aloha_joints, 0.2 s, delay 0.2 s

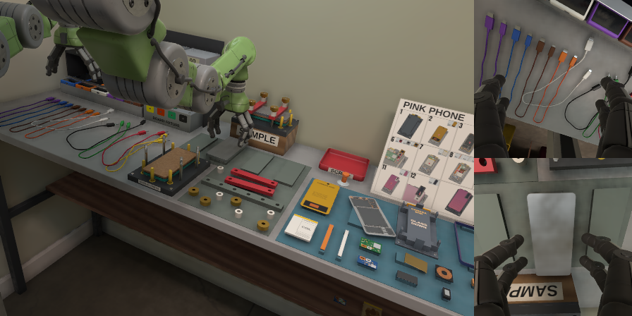R joints -14 40 17 43 137 124 54, 641 -57 53, 0 0 -100, -11 99 0, 79, tips 18 -48 147, 18 47 147, -18 48 146, -18 -47 147. L joints 34 10 76 22 127 139 -148, 496 480 146, 0 0 -100, 50 -87 0, 126, tips 18 74 147, 18 -74 147, -18 -74 147, -18 74 147. Torso joints 734. Base. Camera -201 -565 498, 77 43 -46, 54 -84 11
[0.598, 0.171, 1.332, 0.389, 2.215, 2.423, -2.575, 1.00, 0.018, 0.074, 0.147, 0.018, -0.074, 0.147, -0.018, -0.074, 0.147, -0.018, 0.074, 0.147, -0.243, 0.692, 0.302, 0.756, 2.387, 2.169, 0.950, 0.63, 0.018, -0.048, 0.147, 0.018, 0.047, 0.147, -0.018, 0.048, 0.146, -0.018, -0.047, 0.147, 0.734, 0.000, 0.000, 0.000]

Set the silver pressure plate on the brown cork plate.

[0.598, 0.171, 1.332, 0.389, 2.215, 2.423, -2.575, 1.00, 0.018, 0.074, 0.147, 0.018, -0.074, 0.147, -0.018, -0.074, 0.147, -0.018, 0.074, 0.147, -0.243, 0.711, 0.250, 0.743, 2.428, 2.097, 1.000, 0.63, 0.018, -0.047, 0.147, 0.018, 0.048, 0.147, -0.018, 0.048, 0.146, -0.018, -0.048, 0.147, 0.734, 0.000, 0.000, 0.000]
